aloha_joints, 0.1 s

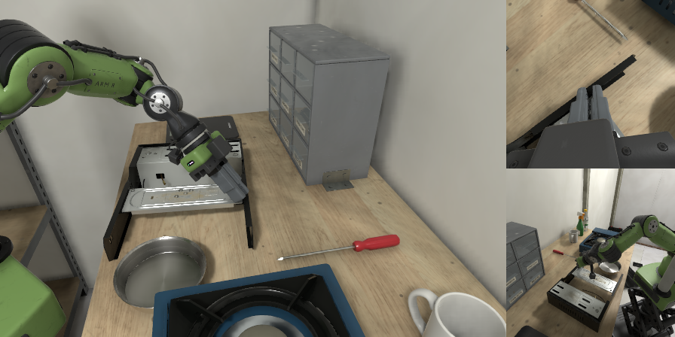R joints -77 56 24 73 66 20 34, 231 508 938, 63 14 -76, 21 -98 0, 7. Torso joints 192. Camera 563 84 1335, -48 69 -54, 83 56 -2
[-1.351, 0.970, 0.426, 1.270, 1.146, 0.344, 0.596, 0.08, 0.192]

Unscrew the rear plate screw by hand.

[-1.269, 0.919, 0.505, 1.415, 1.082, 0.229, 0.563, 0.00, 0.193]
